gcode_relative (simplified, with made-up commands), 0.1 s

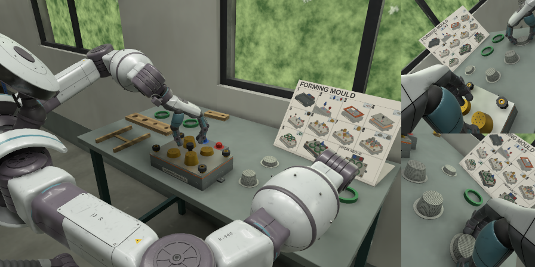R 747 -601 883, 1 0 -100, 87 50 1, 49, tips 21 23 153, 34 92 155, 9 93 155. L 606 -183 1017, 1 -1 -100, -94 35 -2, 50, tips 21 -22 153, 34 -93 155, 9 -94 155. Base. Camera 37 -964 1511, 56 70 -44, 78 -63 -3

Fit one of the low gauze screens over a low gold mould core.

T1 G91 G1 X0.0 Y0.0 Z0.0 A0.0 B0.0 C0.0 S34.2
T1 M100 (thumb) 0.5 -4.5 -0.1
T1 M100 (index) -0.3 4.9 -0.3
T1 M100 (middle) 0.0 6.4 -0.4
T2 G91 G1 X0.0 Y0.0 Z0.0 A0.0 B0.0 C0.0 S50.2
